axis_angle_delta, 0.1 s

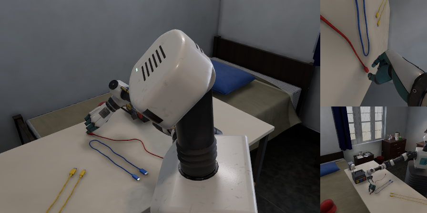R 535 -604 34, 68 -14 -72, 21 98 0, 11, tips 15 28 124, 15 65 125, 6 43 74, -10 41 66, -22 39 60. Base. Camera 30 368 767, 16 -85 -51, -98 -18 -1

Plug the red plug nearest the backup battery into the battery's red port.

position: 0.0 -0.1 -1.6; rotation: -0.31 -0.95 -0.01 2.6; gripper: 1.2; thumb: 0.0 -0.1 0.0; index: 0.0 0.1 0.0; middle: 0.0 0.0 0.1; ring: 0.0 0.0 0.0; little: 0.0 0.0 0.0
base: 0.0 0.0 0.0
